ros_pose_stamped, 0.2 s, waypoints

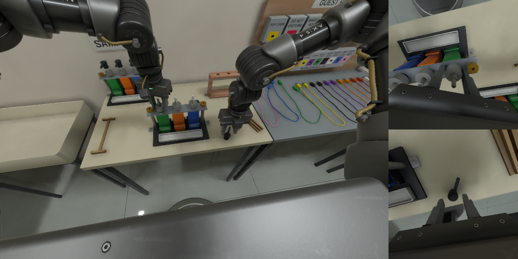R 417 -207 857, 0 0 -100, -4 -100 0, 43. L 519 69 944, 0 0 -100, 41 91 0, 41. Base. Camera 122 -11 1315, 58 -9 -81, -15 -99 0
right_pose: {position: {x: 0.4172, y: -0.2074, z: 0.8572}, orientation: {x: -1.000, y: 0.019, z: 0.001, w: 0.001}}
right_gripper: {position: 0.0433}
left_pose: {position: {x: 0.5186, y: 0.0686, z: 0.9436}, orientation: {x: 0.207, y: 0.978, z: 0.001, w: 0.000}}
left_gripper: {position: 0.0410}
base: {forward: 0.0000, left: 0.0000, turn_left: 0.000}

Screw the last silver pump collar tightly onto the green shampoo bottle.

right_pose: {position: {x: 0.4170, y: -0.2070, z: 0.8582}, orientation: {x: -1.000, y: 0.021, z: 0.001, w: 0.002}}
left_pose: {position: {x: 0.5189, y: 0.0692, z: 0.9442}, orientation: {x: 0.168, y: 0.986, z: 0.001, w: 0.000}}
base: {forward: 0.0002, left: 0.0000, turn_left: 0.000}
